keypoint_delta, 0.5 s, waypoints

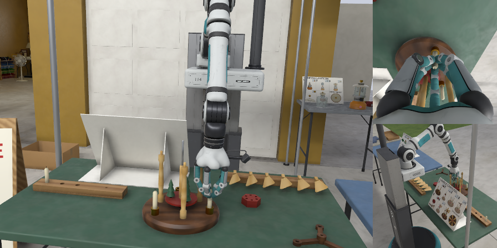R 88 431 967, -2 100 1, -86 -1 -52, 8, tips 0 -11 146, 11 -3 147, 7 10 146, -8 10 147, -11 -4 147. Base. Camera 529, 1 22 98, 100 -3 0

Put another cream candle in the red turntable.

R500507500493500496507500504t500517490i478507485m485482484r514478483l525508481 B500500500
